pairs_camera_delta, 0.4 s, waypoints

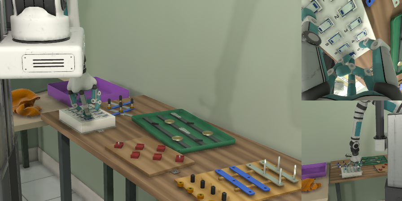R -224 39 1821, 20 92 34, 61 16 -78, 86, tips 0 -115 132, 41 -13 147, -12 -17 94, -11 14 149, -10 -4 146. Camera 634, 1 -96 -29

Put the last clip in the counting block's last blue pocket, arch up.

position x=-1 y=+2 z=+1 rotation rx=+0.0 ry=+0.0 rz=+0.4 grip=-2 thumb thumb_x=+0 thumb_y=-1 thumb_z=+1 index index_x=+0 index_y=+0 index_z=+0 middle middle_x=+0 middle_y=+0 middle_z=+0 ring ring_x=+2 ring_y=-3 ring_z=-2 little little_x=-2 little_y=+1 little_z=+1
